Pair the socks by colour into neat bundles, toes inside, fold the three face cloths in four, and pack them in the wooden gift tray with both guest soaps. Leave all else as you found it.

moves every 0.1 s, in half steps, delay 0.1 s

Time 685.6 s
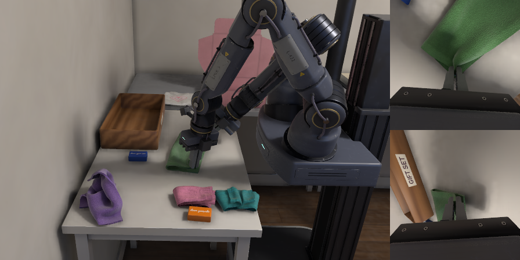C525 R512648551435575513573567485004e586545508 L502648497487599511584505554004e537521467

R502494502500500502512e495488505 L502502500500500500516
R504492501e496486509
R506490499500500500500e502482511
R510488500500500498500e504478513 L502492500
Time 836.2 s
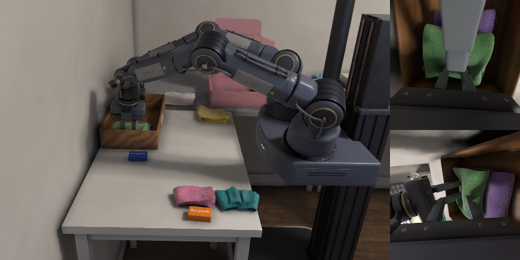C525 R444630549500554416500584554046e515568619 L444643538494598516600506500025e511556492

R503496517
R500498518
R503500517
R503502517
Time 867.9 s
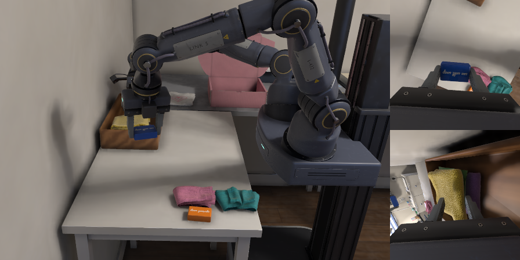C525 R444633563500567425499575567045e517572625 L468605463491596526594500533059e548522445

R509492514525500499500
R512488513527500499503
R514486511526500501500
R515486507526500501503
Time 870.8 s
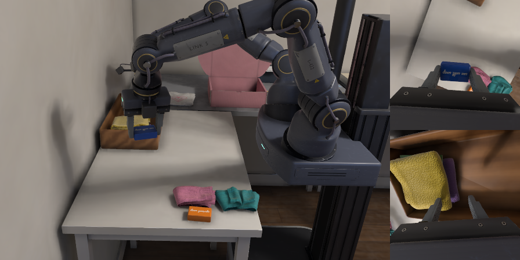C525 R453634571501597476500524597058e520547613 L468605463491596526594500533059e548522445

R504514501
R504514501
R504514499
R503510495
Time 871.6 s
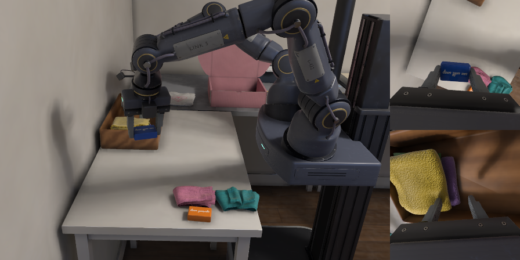C525 R453638568501597476500524597057e519549612 L468605463491596526594500533059e548522445

R503498495
R503498496
hold
hold
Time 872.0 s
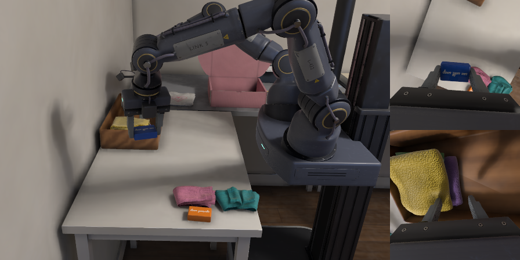C525 R453638567501597476500524597057e518549611 L468605463491596526594500533059e548522445

hold
R502494500 L502498502
R502486500 L501498504500498500500
R502474500500500502500 L500500510500496500500
R502464500 L498500518498494500500
R505450505502500500500 L497502534498488500500
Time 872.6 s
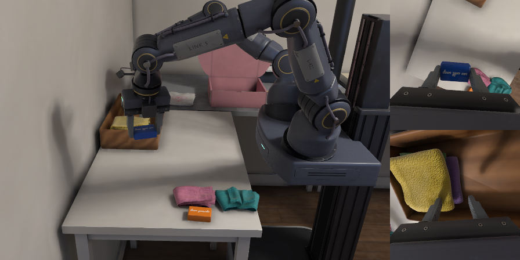C525 R453635567500597476500524597058e519548611 L468605464491596526594500535059e548522446

R510442512504500501505 L498504549498482500500
R517442526506500501500 L498504563498480500500
R526446542506500499510 L497504575498478500500
R530454553506500499500 L496506579498476500500
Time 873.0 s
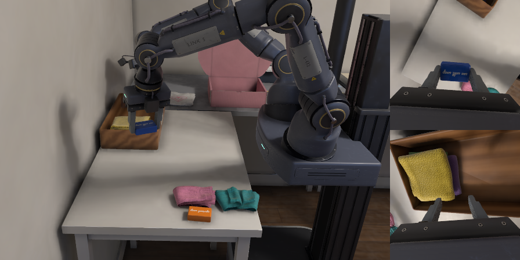C525 R456624571499598479499521598063e523541612 L467606475488597523589500546059e547520450

R534462554508500500503 L497506577498476500500
R535470550508500500500 L497504577498478500500
R537476548508500500504e536478522 L497506577498478500500
R540482547506500499500 L497506575498478500500
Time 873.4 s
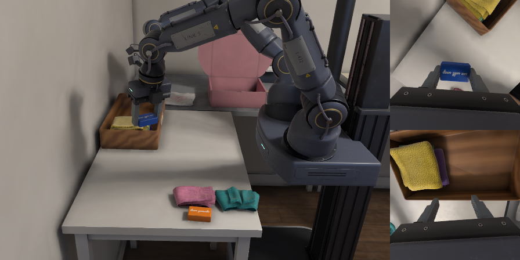C525 R462617582500599484500516599075e532534616 L466607491485597519580500560059e544519458

R543484548506500499504 L497506575500478500500
R547484548506500499500 L499506577500478500500
R549486549506500499504 L499508577500478498500
R551488549506500501500 L499506577500478498500
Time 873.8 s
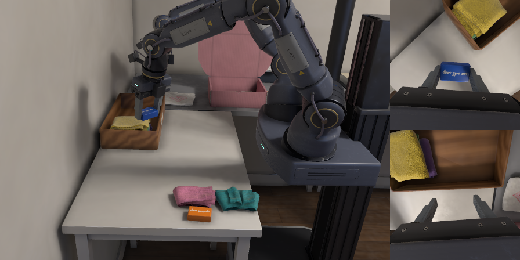C525 R471613592500599488500512599083e540529620 L465609507483597516569500572059e541519467

R554490548506500501503 L497506575498478500500
R553490541504500499500 L497508575498478500500
R552492537504500499503 L497508575500478500500
R549494532504500499500 L500510573500478498500
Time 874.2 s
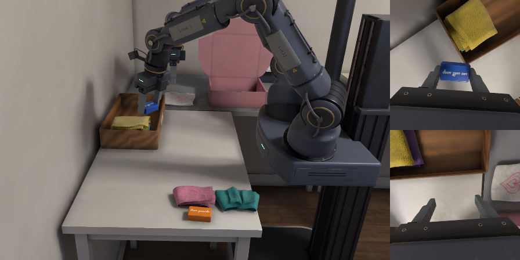C525 R482612601499600492500508600089e551523622 L464611523482598512557500582059e537520479

R549494528504500499503 L499510575500478500500
R545496519504500499500 L497510575500478500500
R540498512504500501500 L497510575500478500500
R537500509504500501500 L497512575500478498500
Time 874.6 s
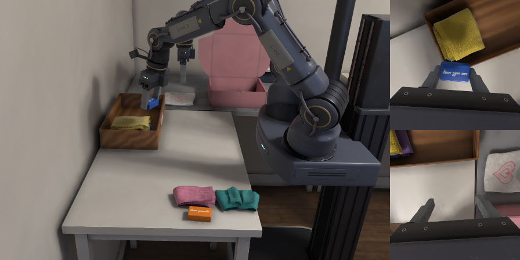C525 R491611607500600495500505600092e560518622 L463614539481598509543500590059e534524492

R535500509504500499503 L499512575500478498500
R531500506504500499500 L500512573500478498500
R530500504 L500512573500478498500
R530500504502500500500 L498514573500478498500
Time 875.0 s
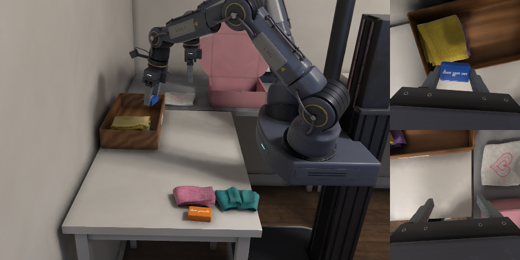C525 R497611609500600497500503600095e565516621 L462617555481598505527500596059e532530506

R530502504504500501503 L498516573500478500500
R530502504 L500520573500480500500
R532502502502500500503 L500524569500480498500
R534500503 L499534567500482498500
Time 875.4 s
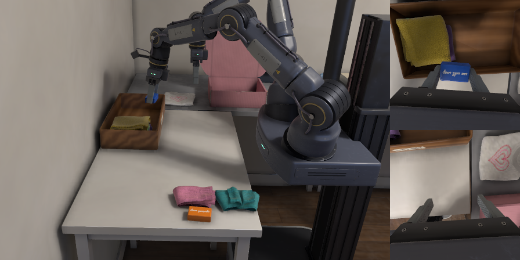C525 R503612610499600499500501600101e570513619 L461620571482598502512500599059e531540519

R533500500 L498542559500484498500
R529498498 L499554545500490498500
R526498495502500498503 L498564530500494500500
R522498494 L500568520500496500500
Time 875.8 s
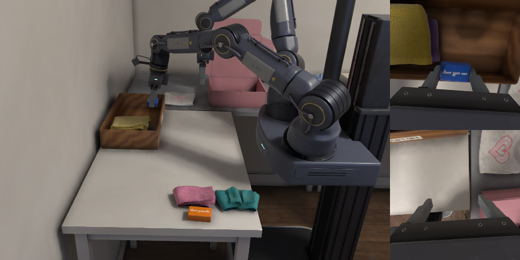C525 R509612610499600500500500600104e575511617 L461631582484599500502500600059e528556530

R517498495 L501562515502496500500
R511498494 L500550508
R509498494 L501540504
L502526500500500500500
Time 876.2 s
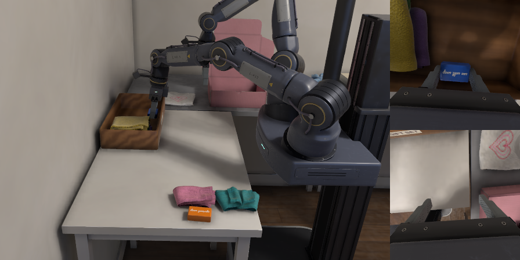C525 R512612610500600500500500600104e578510616 L460643585484599500500500600059e527566534

R505498497 L502514498
L500506498
hold
L502498498
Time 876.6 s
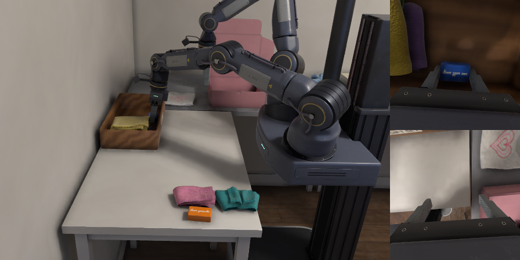C525 R513612609500600500500500600104e578510616 L460647586484599500500500600059e526569534

hold
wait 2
L503498496
L503498495
hold
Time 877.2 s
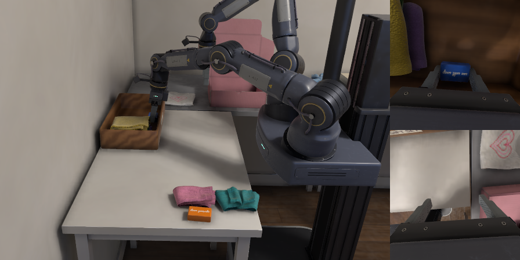C525 R513612609500600500500500600104e578510616 L460647586484599500500500600059e526569534

hold
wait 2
L502500498
L502502498
L500504498
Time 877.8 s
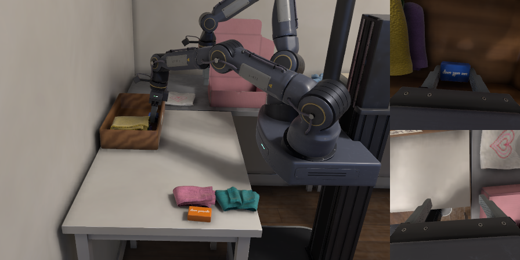C525 R513612609500600500500500600104e578510616 L461647585484599500500500600059e526569534

L500504498
L502504498
L502502498500500500500
L502502498
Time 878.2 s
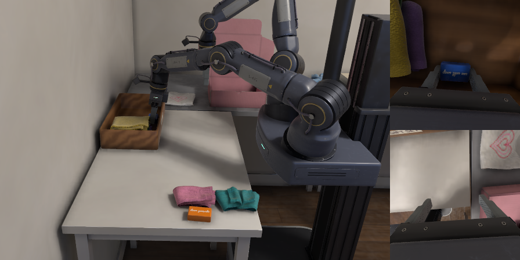C525 R513612609500600500500500600104e578510616 L460648585484599500500500600059e526570534

L502502498
L503504496
L503504496
L500504498
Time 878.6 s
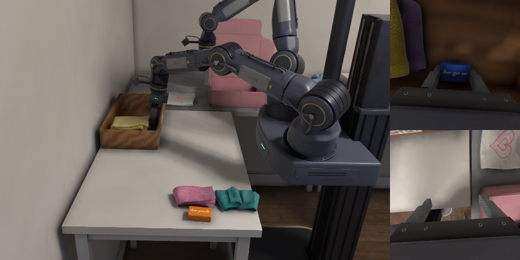C525 R513612609500600500500500600104e578510616 L461649585484599500500500600059e526570534

hold
hold
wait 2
L503500496
L503502496500500498500
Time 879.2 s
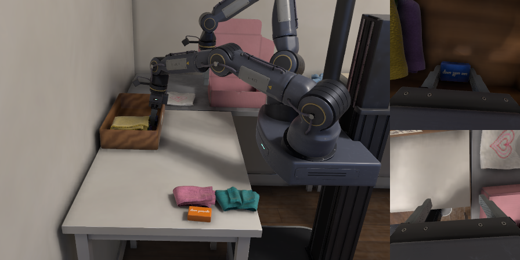C525 R513612609500600500500500600104e578510616 L460650585484599500500500600059e526571534

L502502498
L502498498500500500500
hold
hold
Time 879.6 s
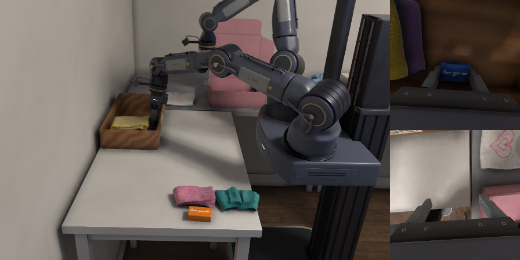C525 R513612609500600500500500600104e578510616 L460650585485599500500500600059e526572534

hold
hold
hold
L502498498500500500507
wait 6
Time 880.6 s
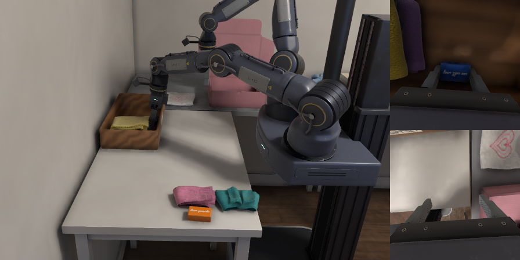C525 R513612609500600500500500600104e578510616 L460650585485599500500500600065e526572534

hold
L503498496500500500508
hold
hold
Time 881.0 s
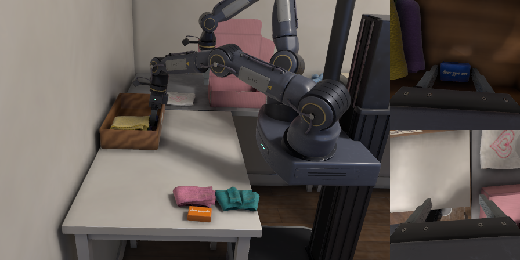C525 R513612609500600500500500600104e578510616 L461650585485599500500500600074e526572534

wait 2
L502490498
L502480498
L502462498
L504446499
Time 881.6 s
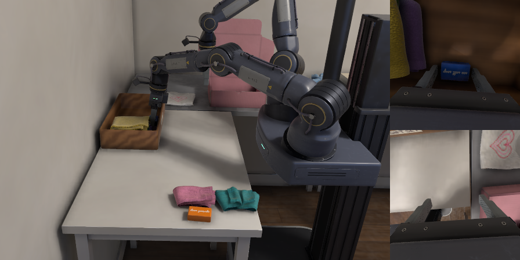C525 R513612609500600500500500600104e578510616 L460648585485599500500500600074e526571534

L505434497
L507432495
L508430489
L509436485
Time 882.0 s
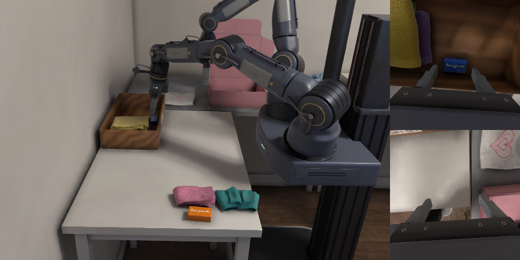C525 R513612609500600500500500600104e578510616 L461636585485599500500500600074e527563533

L507450483
L507466487
L504482491
L503492496
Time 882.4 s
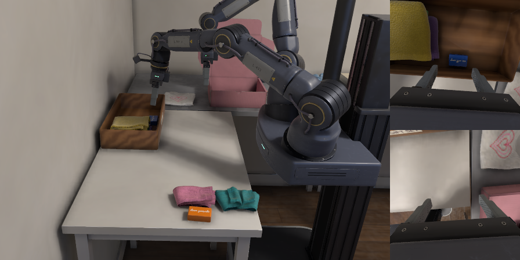C525 R513612609500600500500500600104e578510616 L462626583485599500500500600074e529555531

hold
hold
L505496493
L507490485
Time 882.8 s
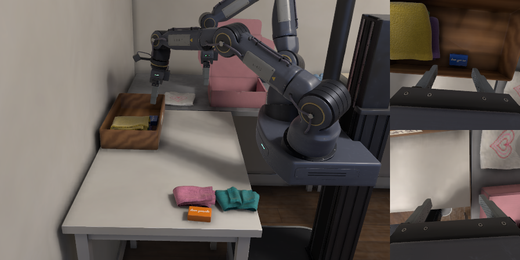C525 R513612609500600500500500600104e578510616 L462625582485599500500500600074e529555531

L509480473
L514474460500500500497
L519464447
L526458434
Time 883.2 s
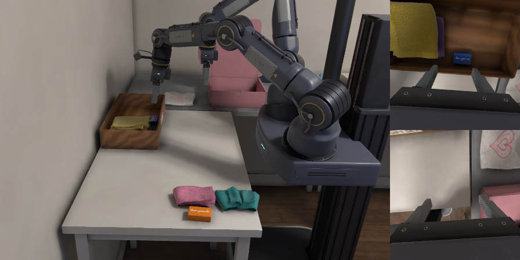C525 R513612609500600500500500600104e578510616 L464622578485599500500500600074e531547527

L528454422500498498500
L531454415
L532462411500500498500
L533470407500500498497
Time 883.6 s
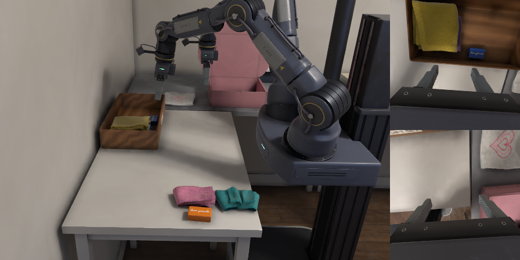C525 R513612609500600500500500600104e578510616 L469613563485599500499500600071e536531515

L533478405500500498500
L534480403
L534484403498500498500
L534484403499500496497
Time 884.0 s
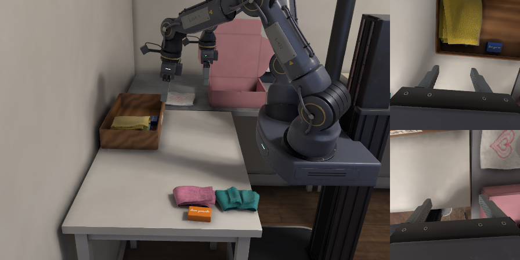C525 R513612609500600500500500600104e578510616 L476608543486599501500499600068e543519501

L534486401
L534486401
R502498492500498500500 L534488403500500498500
R501498484 L534490403499500496497
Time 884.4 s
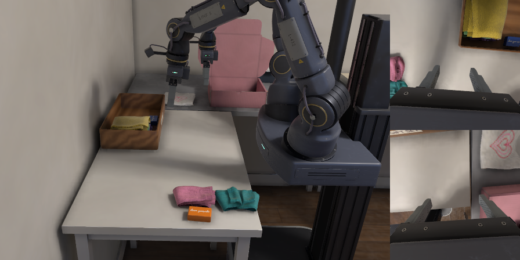C525 R513612609500600500500500600104e578510616 L483606523488599501500499600065e550512487

R500496469500494500500 L533492405499500496500
R499496455500490500500 L534492403
R498494438500486500500 L536492403500500498500
R499494424498484502496 L536492401499500496500
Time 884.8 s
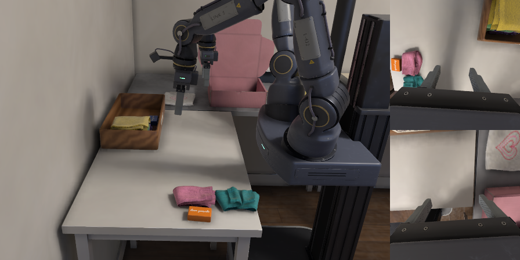C525 R512612604500600500496500600104e577510616 L489604503490599501500499600062e558508474

R499496414498482502500 L538494404
R497496405498480500494 L537496406498500498497
R495496403498478500500 L538498404500500498500
R497496405496478501500 L537498406501498496500
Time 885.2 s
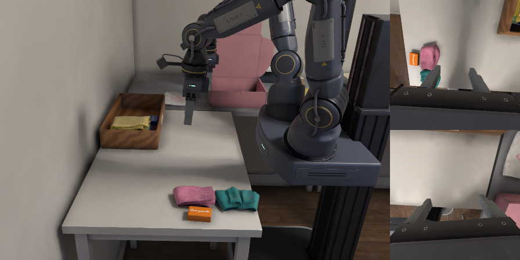C525 R512611586500600499483501598098e572511615 L497603483492600500500500600062e568507463

R497498404496478501500 L539498406
R497498404498478502497 L541500406
R497498405498478502500 L543500407498498498500
R497498405496476501500 L543500409
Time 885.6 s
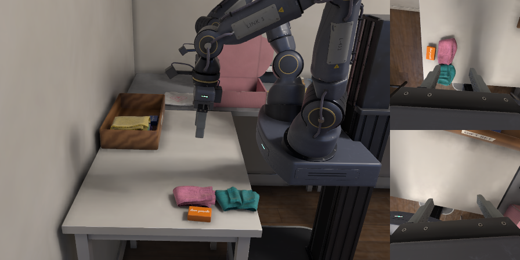C525 R511611566500600498467502594095e561513613 L505603463493600501499499600062e578507456

R497500402496476501500e432522474 L543500407499496496500
R497502405498476502496 L543502409
R497504404498474502500 L545504407500494498500
R499504406496474501500 L545504409500494498500
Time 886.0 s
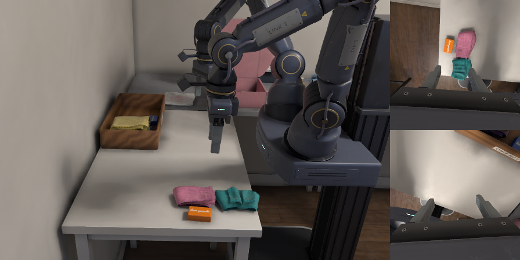C525 R510611546500600496451504587091e548517607 L514603444495600501497499600059e585507453

R499506406495474503500 L544504411498494498500
R497506405495474503497 L546504411498494498500
R497506405495474503500 L549504410498494498500
R498506408495474503500 L546506411498492498500
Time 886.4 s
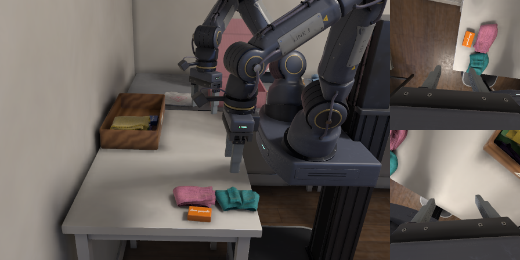C525 R509612526499600493436505576088e536522596 L523604425497600501493499600059e588507452

R498508408497474504500e456532436 L548508412499492496500
R498510408497474504500 L548508414500492498500
R496510407497474504500 L545506419500492498500
R497510405497476504496 L544506425498492498500
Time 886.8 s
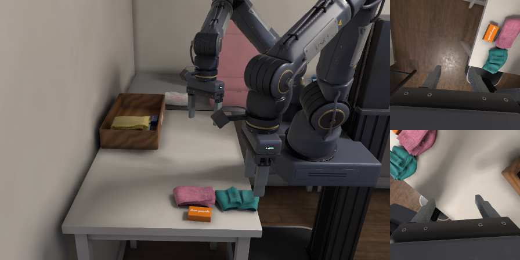C525 R508614506499600491422505563088e527528582 L533606406499600501487499599059e584508451

R497510405497476504500 L537506440
R498510408495476503495 L528504455498496500500
R498512408497476504500 L518502469
R498514408497476504500e489548420 L512502482500498500500
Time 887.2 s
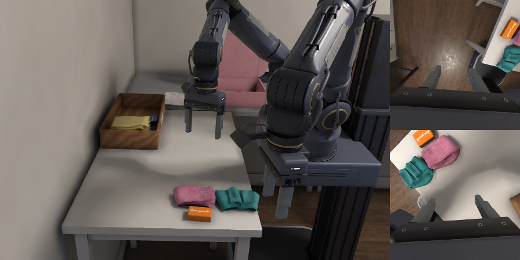C525 R507617486499599490412504548083e523535566 L540608393500600500483500599059e578509449

R499518406497476504500e494552419 L507500493
R496520407497476504500e500554418
R495522411497478504500e508554418
R498526410497478504497e515560415 L502498502
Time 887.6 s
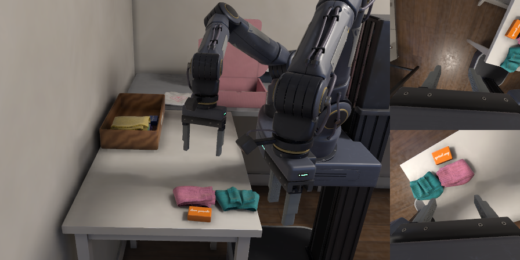C525 R507620469499599489406503534083e522545549 L541608390500600501482499598059e576510448

R497534412497478504500
R498540418497480504500
R498554428497484504500
R497566442497486504500
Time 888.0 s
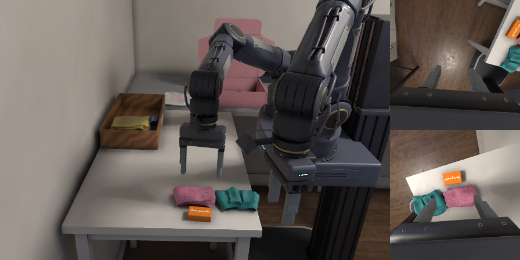C525 R506628448499599487401501517080e526559531 L541608390500600500482500598059e576510448

R498576461
R498574477500496502500
R500562492
R500550498
